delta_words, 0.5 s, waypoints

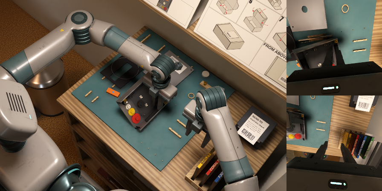R 218 1146 511, 0 100 0, 75 0 -66, 56. L 98 1278 713, 1 100 -1, 75 -1 -67, 13. Base. Camera 1331, 3 86 51, 100 -3 0

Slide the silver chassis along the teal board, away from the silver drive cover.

R right 0 L left 8 down 5 away 5 tipleft 1 close 1 B500500500
